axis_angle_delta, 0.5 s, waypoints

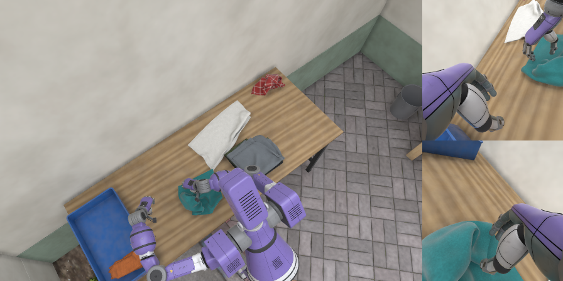R 505 110 71, 0 -1 -100, 91 42 0, 48, tips 15 16 124, 21 79 126, 4 78 125, -13 79 122. L 511 356 204, -1 0 -100, -77 64 1, 41, tips 15 -19 124, 21 -75 126, 4 -75 125, -12 -75 122. Base. Camera -87 275 1983, 37 -22 -90, -59 -80 -5

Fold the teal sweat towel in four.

right position: 0.1 0.0 -4.3; rotation: 0.71 0.08 0.70 0.7; gripper: 4.8; thumb: 0.0 0.0 0.0; index: 0.0 0.0 0.0; middle: 0.0 0.0 0.0; ring: 0.0 0.0 0.0
left thumb: 0.0 0.0 0.0; index: 0.0 0.0 0.0; middle: 0.0 0.0 0.0; ring: 0.0 0.0 0.0
base: 0.0 0.0 0.0
